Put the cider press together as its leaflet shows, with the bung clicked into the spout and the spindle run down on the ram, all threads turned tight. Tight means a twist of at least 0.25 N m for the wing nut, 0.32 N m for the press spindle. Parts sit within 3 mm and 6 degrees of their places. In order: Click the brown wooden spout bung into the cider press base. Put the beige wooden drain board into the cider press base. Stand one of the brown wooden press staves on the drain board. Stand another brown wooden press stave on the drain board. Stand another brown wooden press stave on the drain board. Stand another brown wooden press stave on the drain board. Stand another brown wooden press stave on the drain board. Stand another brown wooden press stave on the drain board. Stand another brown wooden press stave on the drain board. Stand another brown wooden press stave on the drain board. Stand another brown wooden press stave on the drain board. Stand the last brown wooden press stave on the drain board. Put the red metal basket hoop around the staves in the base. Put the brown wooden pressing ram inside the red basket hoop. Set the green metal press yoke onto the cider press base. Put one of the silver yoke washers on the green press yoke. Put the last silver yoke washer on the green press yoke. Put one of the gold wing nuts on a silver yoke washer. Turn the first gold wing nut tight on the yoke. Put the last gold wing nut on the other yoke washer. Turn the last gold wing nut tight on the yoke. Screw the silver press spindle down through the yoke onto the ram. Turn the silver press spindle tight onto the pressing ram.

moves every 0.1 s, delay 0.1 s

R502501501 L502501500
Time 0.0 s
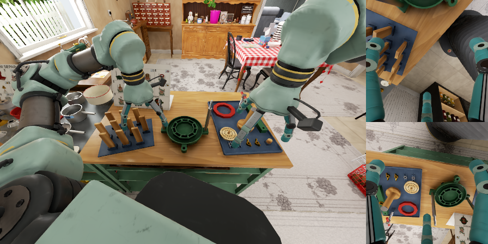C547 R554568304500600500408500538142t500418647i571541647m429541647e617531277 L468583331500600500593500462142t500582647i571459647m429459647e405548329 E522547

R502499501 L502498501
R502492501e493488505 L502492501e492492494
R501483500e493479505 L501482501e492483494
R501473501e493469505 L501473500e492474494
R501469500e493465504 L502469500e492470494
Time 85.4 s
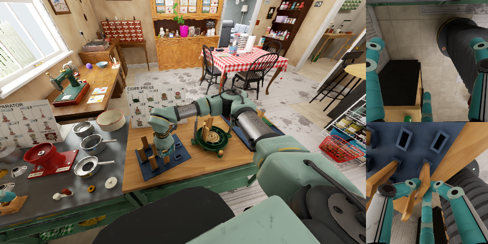C544 R481638334500600500547500412007t500480647i506503647m494503647e550567342 L390578255500600500574500567142t500582647i571459647m429459647e361548199 E478543

R501480499
R503471500
R508462502500503500500
R515457505500506500500
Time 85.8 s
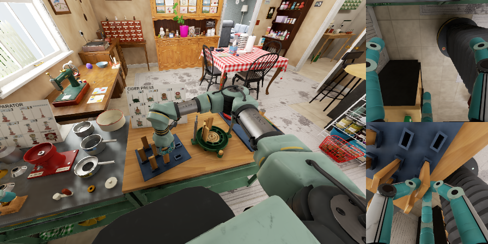C544 R482632334500600500547500412007t500480647i506503647m494503647e551564342 L390578255500600500574500567142t500582647i571459647m429459647e361548199 E478543

R527453511500512500500
R538451515500517500500
R547449519500521500500
R551449521500523500500
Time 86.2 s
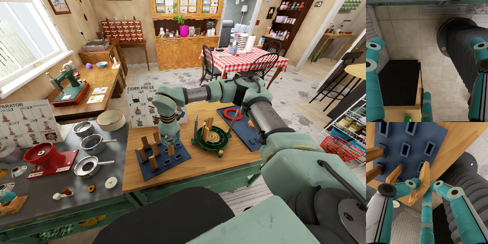C544 R490617338500600500534500406007t500480647i506503647m494503647e559554342 L390578255500600500574500567142t500582647i571459647m429459647e361548199 E478543

R554450522500524500500
R555453523500525500500
R558460524499525500500
R561469526500525500500
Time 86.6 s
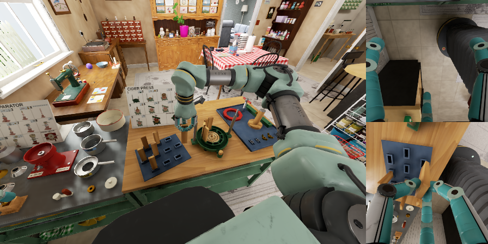C544 R507601346500600501507501400007t500480647i506503647m494503647e575545339 L390578255500600500574500567142t500582647i571459647m429459647e360548199 E478543

R565482527500524499500
R567492528500524499500
R566499527500523499500
R560502525500521500500
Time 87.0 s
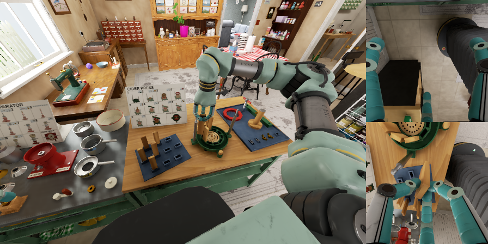C544 R528595355500600500479500402007t500480647i506503647m494503647e592542332 L390578255500600500574500567142t500582647i571459647m429459647e360548199 E478543

R547502519500516500500
R533502513500511500500
R518501507500506499500
hold
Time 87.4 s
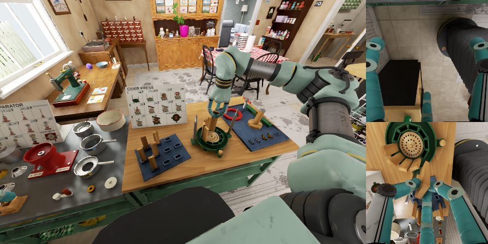C544 R543596361499600500462500408007t500480647i506503647m494503647e603544325 L390578255500600500574500567142t500582647i571459647m429459647e360548199 E478543

hold
hold
hold
hold
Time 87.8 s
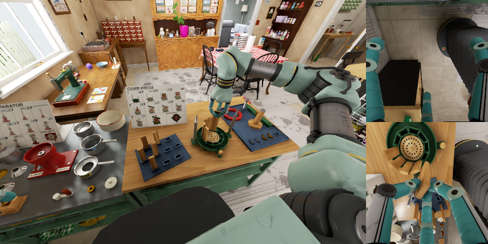C544 R544596362500600500460500408007t500480647i506503647m494503647e604544325 L390578255500600500574500567142t500582647i571459647m429459647e360548199 E478543

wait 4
R499503499501501500500
R499509500502501500500
R499523500
R500537500
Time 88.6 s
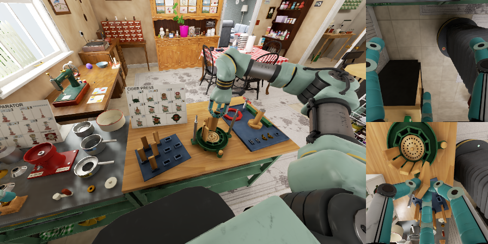C544 R544598362501600501460501408007t500480647i506503647m494503647e604545325 L390578255500600500574500567142t500582647i571459647m429459647e360548199 E478543

R500549499501500500500
R501554499
R501553499
R501549499
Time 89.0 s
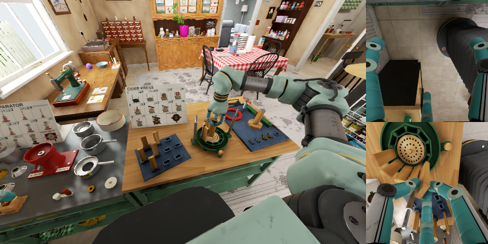C544 R544614362501600502460502409007t500480647i506503647m494503647e604552326 L390578255500600500574500567142t500582647i571459647m429459647e360548199 E478543

R500537499
R500526499
R500519499
R501517499
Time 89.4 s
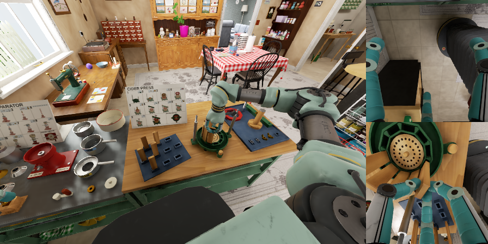C544 R544626362501600502460502409007t500480647i506503647m494503647e604559326 L390578255500600500574500567142t500582647i571459647m429459647e360548199 E478543

R501515498
R501512499
R500507499
hold
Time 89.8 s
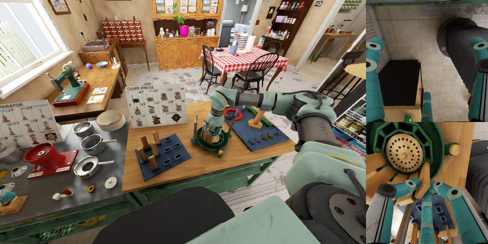C544 R544632362501600502460502409007t500480647i506503647m494503647e604561326 L390578255500600500574500567142t500582647i571459647m429459647e360548199 E478543

R500500499
hold
R501500499
hold
Rt500502500i500501500m500501500
Rt500499500i499500500m501500500
R501497499t500499500i501500500m499500500
R501493499t500497500i502500500m498500500
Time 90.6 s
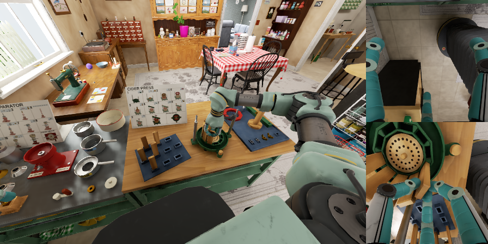C544 R544632362501600502460502409010t500479648i507505647m493505647e603562326 L390578255500600500574500567142t500582647i571459647m429459647e360548199 E478543

R498482499500499500500t500497499i504501499m497501499
R493469500500496500500t500493499i511506499m489506499
R485455500500492500500t500492500i514509500m486508500
R477443500500488500500t500496500e481470512
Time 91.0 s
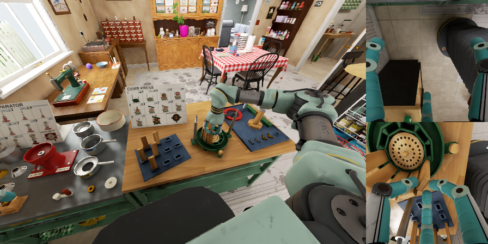C544 R542626362501600502462502408023t500473647i514507646m487508646e603560326 L390578255500600500574500567142t500582647i571459647m429459647e360548199 E478543

R469436500499485500500t500502499e474464515
R462434501499483499500t500504500
R455441501499481499500t500503500i501500500
R446453501499480500500
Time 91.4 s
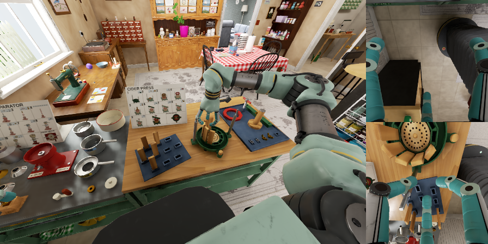C544 R532606363501600502478502403036t500473647i522513647m478513647e597549330 L390578255500600500574500567142t500582647i571459647m429459647e360548199 E478543

R437470502500480500500
R430487503500480500500
R427504503500481500500
R427519503499481500500
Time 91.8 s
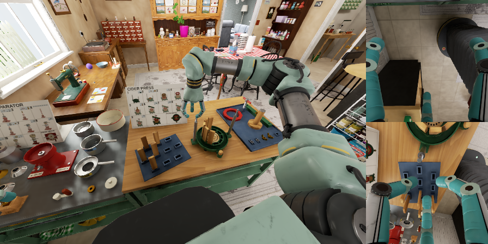C544 R511597364501600501501501400036t500474647i523513647m478513647e579541337 L390578255500600500574500567142t500582647i571459647m429459647e360548199 E478543

R430531503499481500500
R433540502500480501500
R435544502500480501500
R436547502500480501500
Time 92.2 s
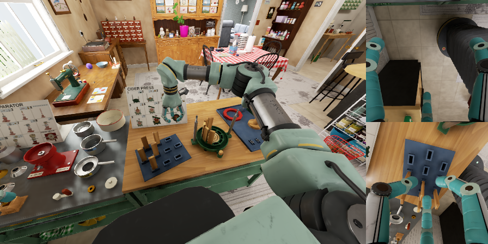C544 R488607365501600500523500403036t500474647i523513647m478513647e557545341 L390579255500600500574500567142t500582647i571459647m429459647e361548198 E478543

R440546503500482501500
R447544503501484501500
R460537502501487501500
R474527501501491501500
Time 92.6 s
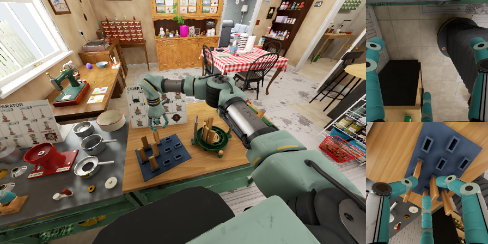C544 R468622366501600499542499409036t500474647i523513647m478513647e535554341 L390579255500600500574500567142t500582647i571459647m429459647e361548198 E478543

R487516500
R496507500
hold
hold
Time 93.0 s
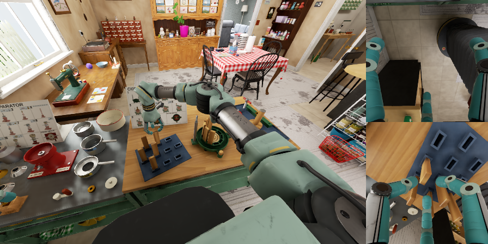C544 R463628367500600500548500412036t500474647i523513647m478513647e527559339 L390578255500600500574500567142t500582647i571459647m429459647e361548199 E478543

hold
hold
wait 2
R503499499
hold
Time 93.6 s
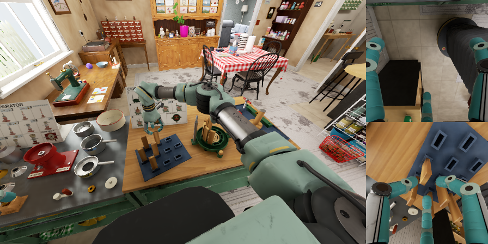C544 R463628367500600500548500412036t500474647i523513647m478513647e527559339 L390578255500600500574500567142t500582647i571459647m429459647e361548199 E478543

hold
hold
hold
R502503499
R503509500
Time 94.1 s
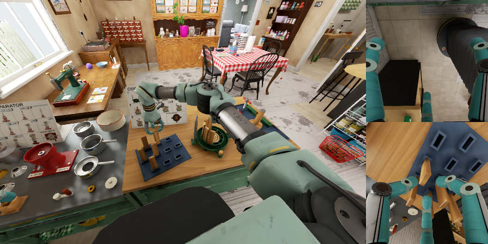C544 R463628367500600500547500412036t500474647i523513647m478513647e527559339 L390578255500600500574500567142t500582647i571459647m429459647e361548199 E478543

R503518500
R503523500
R502522499
R502516499
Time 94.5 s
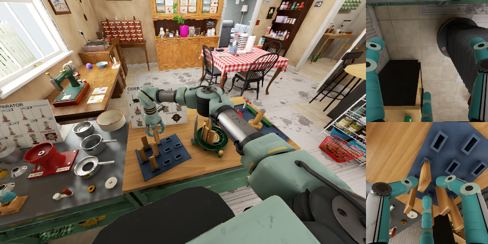C544 R463635367500600500548500412036t500474647i523513647m478513647e527562339 L390578255500600500574500567142t500582647i571459647m429459647e361548199 E478543

R502508499
R502503499
hold
hold
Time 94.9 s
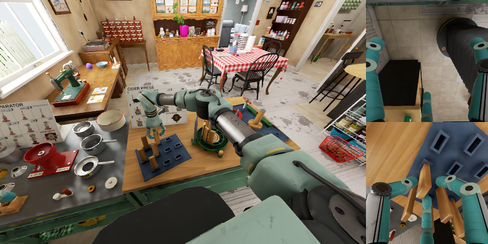C544 R463638367500600500548500412036t500474647i523513647m478513647e527565338 L390578255500600500574500567142t500582647i571459647m429459647e361548199 E478543

hold
Rt500509500i494497501m506497501
hold
Ri494497501m506497501
Ri494497501m506497501
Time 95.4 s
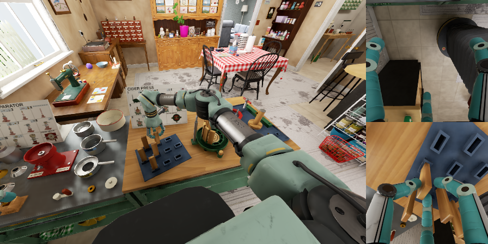C544 R463638367500600500548500412024t500481647i518511648m482510648e527565338 L390578255500600500574500567142t500582647i571459647m429459647e361548199 E478543

Ri494496500m507496500
Ri492495499m508495499
Rt500501499i491494497m509494497
Rt500502498i490494496m510493495
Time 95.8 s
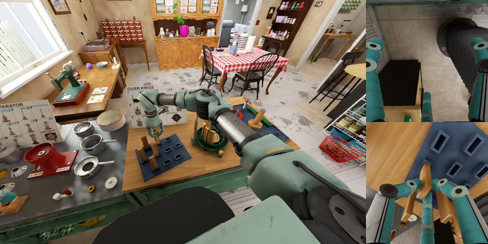C544 R463638367500600500548500412014t500481647i511507648m489507649e527565338 L390578255500600500574500567142t500582647i571459647m429459647e361548199 E478543

Rt500504498i490493495m511492494
Rt500507497i490492494m510492493
Rt500510497i493494495
Rt500512496i498498498m508493494
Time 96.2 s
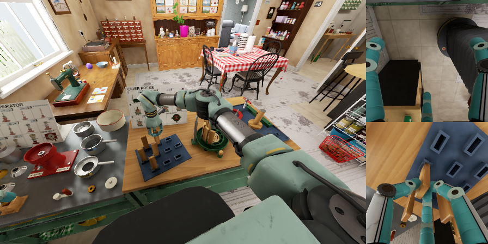C544 R463638367500600500548500412007t500480647i506504647m494503646e527565338 L390578255500600500574500567142t500582647i571459647m429459647e361548199 E478543

Rt500515495i500500499m506494494
hold
R502496499
R502492499
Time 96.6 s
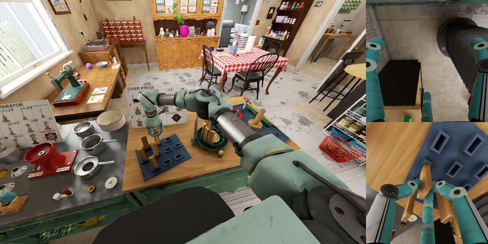C544 R463638367500600500548500412008t500483647i508507647m494506646e527565338 L390578255500600500574500567142t500582647i571459647m429459647e361548199 E478543

R502483499
R503473498
R508463496500501500500
R517456494500502500500
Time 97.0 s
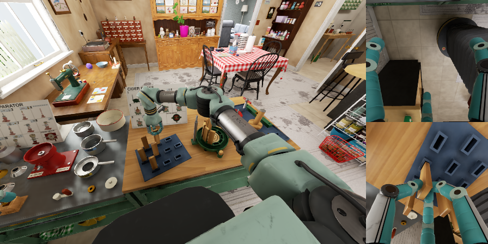C544 R464633367500600500547500412008t500484647i508507647m494507646e528563339 L390578255500600500574500567142t500582647i571459647m429459647e361548199 E478543

R532454490500503500500
R547453485500504500500
R559453481500505500500
R566453479499506500500
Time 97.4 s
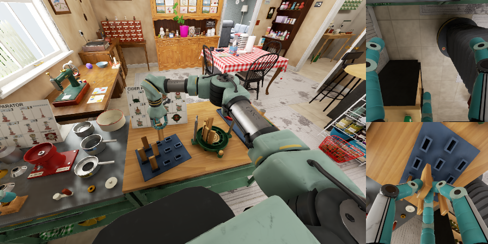C544 R474618364500600501544501410008t500484647i508507647m494507646e539553341 L390579255500600500574500567142t500582647i571459647m429459647e361548199 E478543

R569454478499506500500
R570455478499506500500
R571458479499506499500
R573464481499507499500
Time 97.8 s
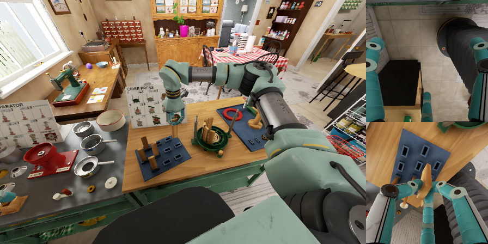C544 R496603357499600501538501408008t500484647i508507647m494507646e562544341 L390578255500600500574500567142t500582647i571459647m429459647e360548198 E478543

R577474485499507499500
R581484489499507500500
R583492496499506500500
R583497504499506500500
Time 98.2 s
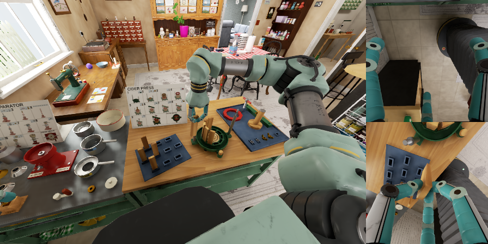C544 R521595352500600501531501405008t500484647i508507647m494507646e586539334 L390578255500600500574500567142t500582647i571459647m429459647e360548199 E478543

R578501512500506499500
R572503520500506499500
R559503521500505499500
R543502518
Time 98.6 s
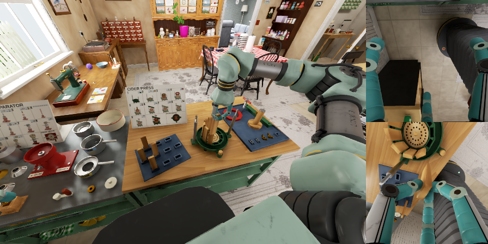C543 R546595357500600500524500403008t500484647i508507647m494507646e605541323 L390578255500600500574500567142t500582647i571459647m429459647e360548199 E478543

R526501512500502499500
R513500506
hold
hold
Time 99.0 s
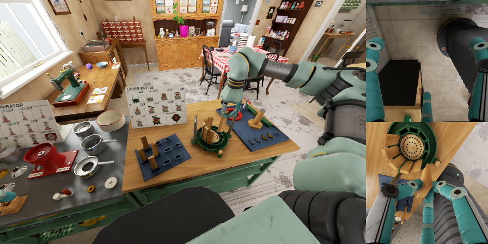C544 R555596361500600500522500402008t500484647i508507647m494507646e611542319 L390578255500600500574500567142t500582647i571459647m429459647e360548199 E478543

hold
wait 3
R499499499
hold
hold
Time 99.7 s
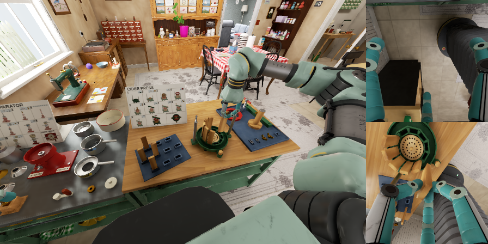C544 R555596361501600500522500402008t500484647i508507647m494507646e611542319 L390578255500600500574500567142t500582647i571459647m429459647e360548199 E478543

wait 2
R500501500503500500500
R499506501505500499500
R499520501506500498500
R499534501505500498500
